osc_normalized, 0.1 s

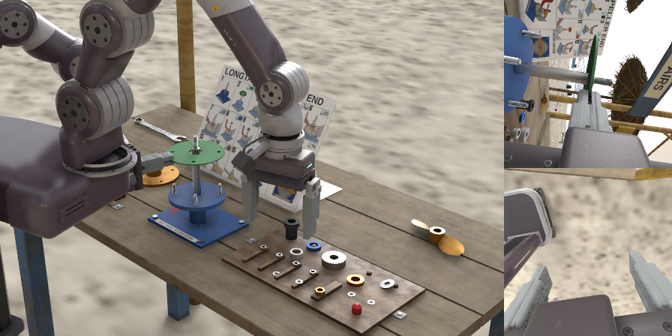R 68 -547 337, 0 0 -100, 0 -100 0, 94. L 451 -45 183, 87 -49 2, -2 1 100, 2. Base. Camera -916 -1068 945, 78 46 -42, 50 -87 0

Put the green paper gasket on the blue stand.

[0.000, 0.000, 0.000, 0.000, 0.000, 0.000, -1.00, -0.003, 0.001, -0.108, 0.000, 0.000, 0.000, 1.00, 0.000, 0.000, 0.000]
